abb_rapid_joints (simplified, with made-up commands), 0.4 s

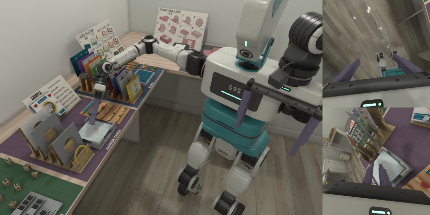R joints 94 96 -101 98 -62 42 25, 505 -467 924, 66 36 -66, -34 -64 -69, 20. L joints 156 27 -125 81 -36 104 -139, 399 187 1218, 0 0 -100, 0 -100 0, 128. Torso joints 312. Base. Camera 874 231 1603, -61 -49 -62, -65 75 4
T_ROB_R: MoveAbsJ [94.4,96.0,-101.2,98.1,-61.6,42.1,25.4], v10, fine, tool0;
T_ROB_R: g_MoveTo 19.6;
T_ROB_L: MoveAbsJ [156.1,27.1,-125.4,80.6,-36.0,103.7,-138.6], v10, fine, tool0;
T_ROB_L: g_MoveTo 128.0;
Set_torso [311.7];
Set_base [0.0,0.0,0.0];

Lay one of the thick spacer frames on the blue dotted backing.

T_ROB_R: MoveAbsJ [94.3,96.9,-104.3,100.7,-56.9,31.0,5.7], v60, fine, tool0;
